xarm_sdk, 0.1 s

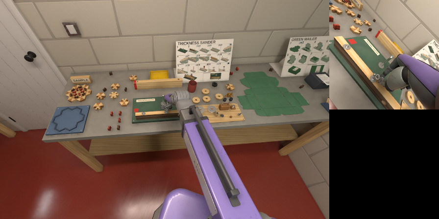R 566 361 103, 0 0 -100, 78 63 0, 0, tips 15 42 122, 17 54 121, 7 33 72, -8 28 64, -17 31 56. Base. Camera 26 197 829, 57 20 -80, 33 -94 0
arm.set_servo_cartesian([566.1, 361.3, 103.3, -179.9, -0.2, 129.1])
arm.set_gripper_position(0)
arm.move_thumb(15.2, 42.0, 122.5)
arm.move_index(17.4, 54.1, 120.5)
arm.move_middle(6.9, 33.1, 71.8)
arm.move_ring(-8.1, 28.5, 64.4)
arm.move_little(-16.9, 31.2, 56.1)
base.move(0.0, 0.0, 0.0)

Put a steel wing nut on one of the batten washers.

arm.set_servo_cartesian([565.5, 363.2, 98.9, -177.5, -0.3, 129.1])
arm.move_thumb(19.9, 65.0, 111.5)
arm.move_index(20.1, 36.0, 112.8)
arm.move_middle(6.9, 32.4, 70.6)
arm.move_ring(-8.2, 28.5, 62.8)
arm.move_little(-16.4, 31.3, 56.9)
base.move(0.2, -0.1, 0.0)
